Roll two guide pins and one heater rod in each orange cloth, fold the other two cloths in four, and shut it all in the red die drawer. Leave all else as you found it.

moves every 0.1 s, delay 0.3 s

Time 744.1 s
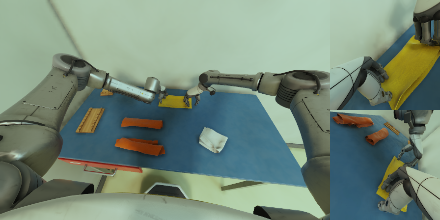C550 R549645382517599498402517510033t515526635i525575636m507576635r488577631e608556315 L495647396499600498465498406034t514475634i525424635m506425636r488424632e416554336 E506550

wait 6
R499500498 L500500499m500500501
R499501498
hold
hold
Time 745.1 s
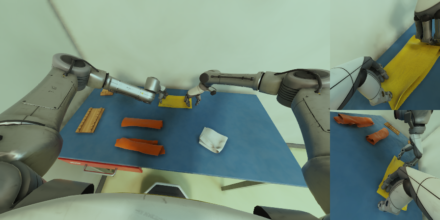C550 R550645382517599498402517510033t515526635i525575636m507576635r488577631e608555315 L495647396499600498465498406034t514475634i525424635m506424635r488424632e416554336 E506550

R501499499
R502499499
R503499499
R504499499 Lm500499500
R505499498
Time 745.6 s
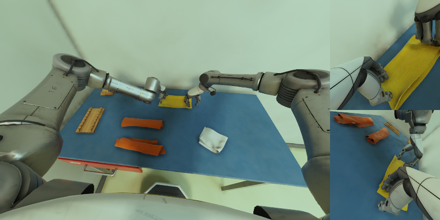C550 R550645382517599498402517510033t515526635i525575636m507576635r488577631e608555315 L496647396499600498465498406034t514475634i525424635m506425635r488424632e416554336 E506550

R505499498
R506499498
R507499499
R505499499
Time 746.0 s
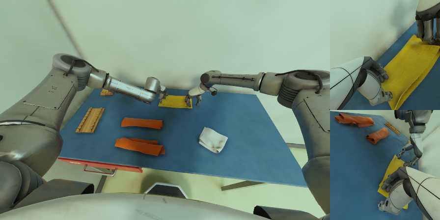C550 R552645382517599498402517510033t515526635i525575636m507576635r488577631e609555315 L496647396499600498465498406034t514475634i525424635m506425635r488424632e416554336 E506550

Lt500499500
Lm500499501
L499500498
R499498499 L499499498i500500501
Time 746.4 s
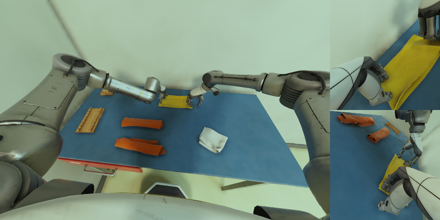C550 R554645382517599498402517510033t515526635i525575636m507576635r488577631e610556314 L496647396499600498465498406034t514475634i525424635m506425635r488424632e416554336 E506550

R499493499 L499495499m500499500
R499487498500500501500 L500490499m500499500
R500485498 L500486499t500501500
R499486499500500502500m500499500r500499500 L499485499i500500499m500501500
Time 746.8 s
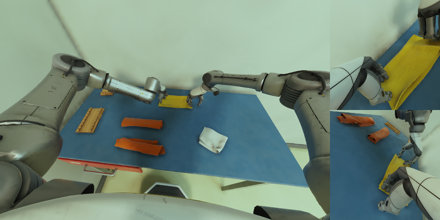C550 R554645382517599498402517510033t515526635i525575636m507576635r488577631e610555314 L495647396499600498465498407034t515474634i525424636m506424636r488424632e416554336 E506550

R494488501500500503500 L498486498
R489491504500500504500t500501500i500499500 L498487498m500501500r500499500
R481493508501500504500r500499500e486503508 L498488498500501500500i500499500
R475493511501500504500m500499500e480502511 L496488497500502500500t500501500m500499500
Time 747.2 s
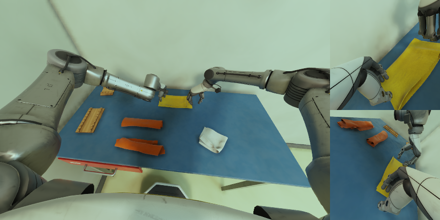C550 R554639382515599498402515510033t515526635i525575636m507576635r488576631e612553313 L495642396499600498465498406034t514474634i525425636m506424636r488424632e415551336 E506550

R471493511500500504500 L493489495500503500500
R470494511500500504500t500501500i500499500m500499500r500499500 L489489494500503500500i500499500r500499500
R473497510501500503500 L487489492500503500500m500499500e490489496
R476499508501500503500m500499500 L484488491500502500500t500501500i500499500r500499500e488487495
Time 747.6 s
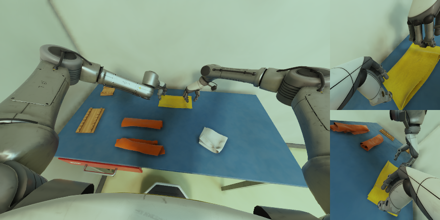C550 R545637386509600499401509510031t515527635i525574636m507575635r488575631e607554315 L494637395499600499463498407035t514475634i525424635m506424636r488423632e413547335 E506550

R479500507501500503500 L482489490499502500500i500499500
R480501507501500503500i500499500r500499500 L480490489499503500500i500499500m500499500r500499500
R480504506501500503500 L477491487500503500500t500501500
R480505506t500501500 L475490487500503500500t500501500i500499500m500499500r500499500
